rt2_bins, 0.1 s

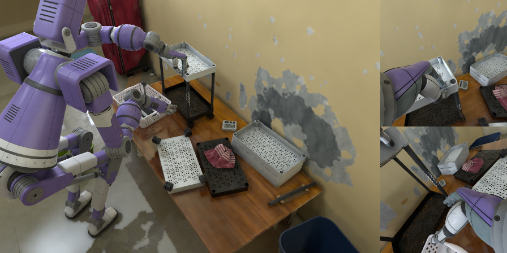R 569 -162 162, 83 19 -53, 3 -96 -29, 91, tips 15 -4 124, 21 101 125, 4 102 125, -12 102 122. L 622 -244 346, -11 -33 -94, -90 44 -5, 0, tips 16 -38 124, 20 -49 125, 5 -49 124, -12 -49 121. Base. Camera -369 -972 1164, 59 42 -69, 56 -83 -3

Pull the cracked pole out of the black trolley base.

0 125 120 131 126 120 132 75 128 131 128 128 125 128 128 126 128 128 126 128 128 128 128 128 128 128 255 128 128 128 128 128 128 128 128 128 128 128 128 128 128 128
